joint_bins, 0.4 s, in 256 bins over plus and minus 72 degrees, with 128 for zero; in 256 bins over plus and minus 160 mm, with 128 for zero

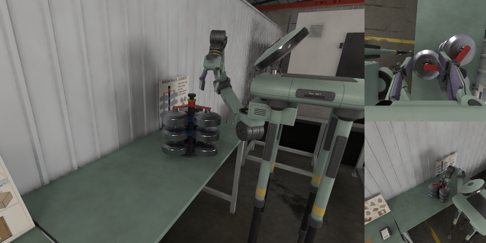R joints 40 116 -25 103 -35 114 8, 420 131 398, -3 34 -94, 100 8 0, 60. Torso joints 603. Base. Camera 18 1050 568, 49 -81 -33, -85 -52 2

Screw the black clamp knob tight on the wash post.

128 128 128 128 128 128 128 128 128 128 128 128
